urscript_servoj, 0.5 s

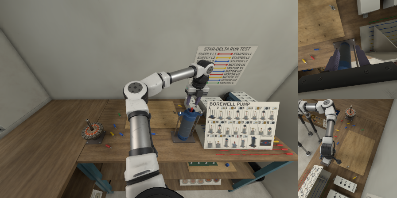R joints -31 107 85 83 74 97 -69, 788 -125 236, 0 1 -100, 26 -97 -1, 44. Torso joints 637. Base. Camera 255 21 624, 78 19 -59, 24 -97 0
servoj([-0.5335, 1.8681, 1.4809, 1.4562, 1.2907, 1.6925, -1.2126])
rq_move(154)
set_torso([0.637])
set_base([0.000, 0.000, 0.0000])

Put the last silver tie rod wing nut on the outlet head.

servoj([-0.5167, 1.7653, 1.6095, 1.2954, 1.3836, 1.5870, -1.3620])
rq_move(186)
set_base([0.000, 0.000, -0.0002])
